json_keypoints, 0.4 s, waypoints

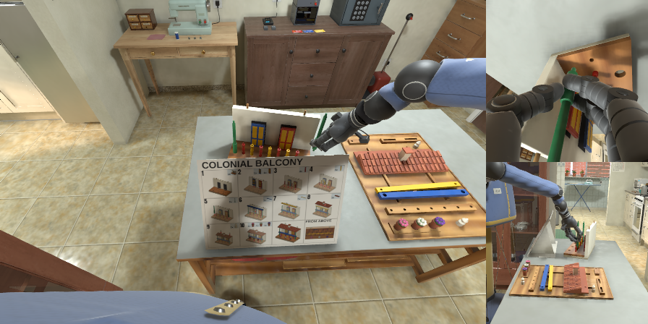R 781 -18 923, 28 41 -87, -95 27 -18, 3, tips 0 -15 176, 15 3 175, -15 16 179. Base. Camera 129 24 1482, 60 25 -76, 38 -93 -1
{"arm": {"points": [747.4, -66.9, 1026.9, 791.3, -20.9, 924.5, 770.0, -14.8, 920.6], "thumb": [0.0, -15.3, 175.9], "index": [15.2, 3.2, 175.1], "middle": [-15.2, 16.3, 178.7]}, "base": [0.0, 0.0, 0.000]}

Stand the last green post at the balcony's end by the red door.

{"arm": {"points": [723.0, -47.8, 990.5, 765.1, -1.0, 887.9, 746.1, 4.3, 884.4], "thumb": [0.0, -7.7, 173.0], "index": [15.2, 3.4, 175.1], "middle": [-15.2, 5.3, 174.7]}}
